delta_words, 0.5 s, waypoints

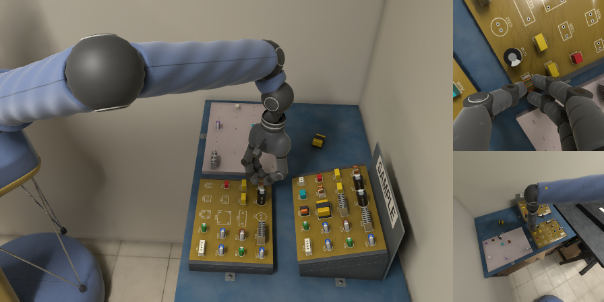R 103 876 864, -7 100 -2, -83 -5 55, 2, tips 0 -13 177, 15 14 179, -15 9 177. Base. Camera 928, 0 67 74, 100 0 0

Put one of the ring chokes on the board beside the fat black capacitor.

R right 2 down 3 near 1 close 2t500503499i500496499m500500500 B500500500
